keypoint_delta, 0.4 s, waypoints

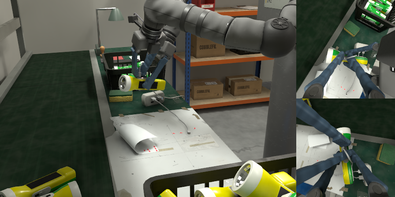R -25 332 1042, -47 82 -31, -55 0 84, 27. L -40 289 1035, -27 87 40, 85 1 53, 10. Camera 456, -1 35 94, 100 3 0

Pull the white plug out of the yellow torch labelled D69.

R499512500489504527519504483 L501475499490499497507499507
